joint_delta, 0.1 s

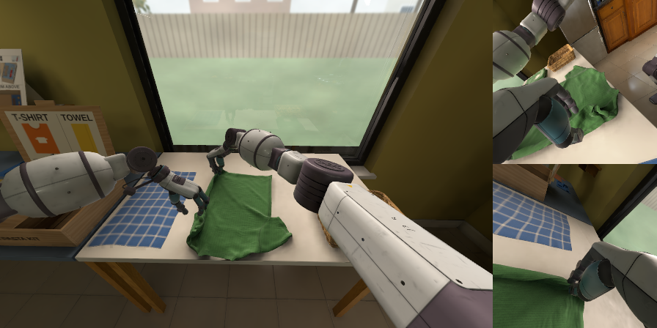R joints 105 1 -80 38 93 -52 -33, 953 158 31, 0 1 -100, 47 88 1, 0, tips 21 48 154, 31 64 155, 6 61 155. L joints 101 61 -82 105 113 -59 -56, 646 206 75, 0 -6 -100, -1 100 -6, 36, tips 21 -30 153, 30 -86 155, 6 -86 155. Torso joints 412. Base. Head 0 35. Camera 233 0 581, 82 0 -57, 0 -100 0

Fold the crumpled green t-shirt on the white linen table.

Rt503529488i497481491m501491495 L456507520476556519421501t500500500i500500500 B500500500
